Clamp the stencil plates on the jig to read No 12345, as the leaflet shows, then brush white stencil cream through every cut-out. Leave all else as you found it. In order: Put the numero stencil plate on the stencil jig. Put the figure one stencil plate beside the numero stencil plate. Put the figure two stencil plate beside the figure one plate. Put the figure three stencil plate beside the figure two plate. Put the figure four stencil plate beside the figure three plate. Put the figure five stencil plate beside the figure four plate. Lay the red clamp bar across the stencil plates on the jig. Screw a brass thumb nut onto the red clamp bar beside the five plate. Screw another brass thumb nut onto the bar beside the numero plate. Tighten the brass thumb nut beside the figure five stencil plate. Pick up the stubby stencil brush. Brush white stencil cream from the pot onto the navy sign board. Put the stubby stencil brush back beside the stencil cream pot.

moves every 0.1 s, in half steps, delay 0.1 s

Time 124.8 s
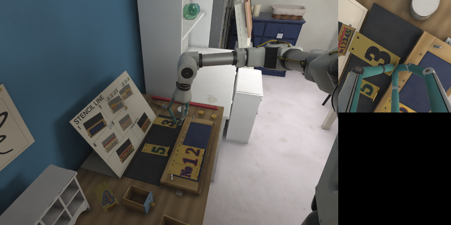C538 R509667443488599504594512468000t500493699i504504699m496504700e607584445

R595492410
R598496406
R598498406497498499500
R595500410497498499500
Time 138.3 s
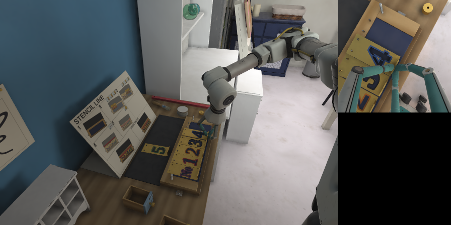C538 R544673428497596529594513469000t500493699i504504699m496504699e619572447

Rt500499500i501500500m499501500
Rt500498500i501501500m498501500
Rt500498500i502501500m498501500
Rt500495500i505503500m495502500
Rt500492500i509504500m491504500
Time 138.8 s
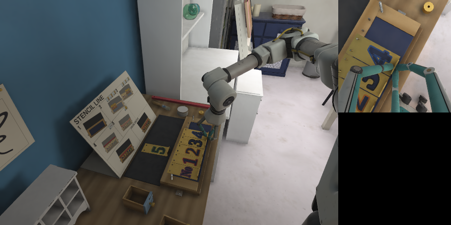C538 R544674428496596529594513469005t500490700i506505699m493506700e619573447

Rm492503500
Rm493503500
Ri502500500m494502501
Rm494502501
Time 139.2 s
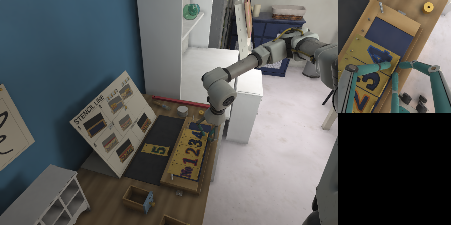C538 R544674428496596529594513469021t500482700i515509699m487508699e619573447

hold
Rm494502502
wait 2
R501480497
R499462496t500503500i498499500m498500502
R489442493497500499500t500503499i497498499m503499499
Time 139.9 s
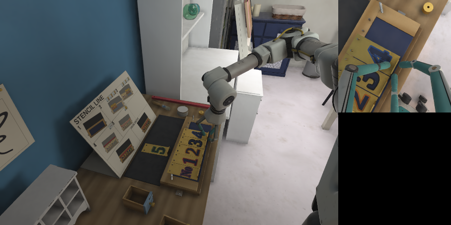C538 R544673428496596529594513469025t500482700i516509699m482510700e619573447

R472436489494500496500t500508498i490494497m513494496
R439446480488498490500t500501500i499500500m503499499
R407466473482498485500t500503499i497498499m503498499
R381482465476496481500t500496501i504503502m496502502e372522500
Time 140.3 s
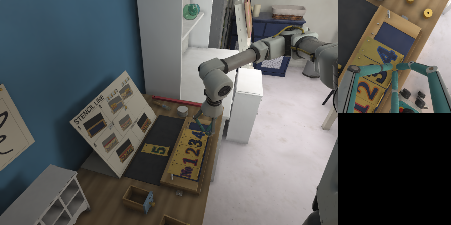C538 R538664426499597525595509469012t500487699i510506698m489507698e617571447

R371492462473496480500t500497501e361526492
R366494460472496481500
R368496459472496481500
R370500461472496481500
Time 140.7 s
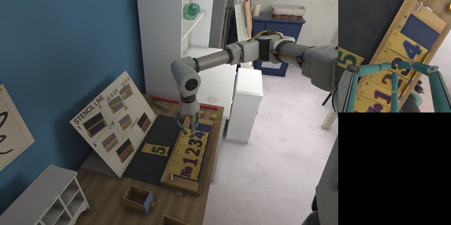C538 R518663420510599510595494471018t500484699i513508699m487508699e595576446

R379506461474496482500
R403520470480496486500
R432534478486498492500
R465542487
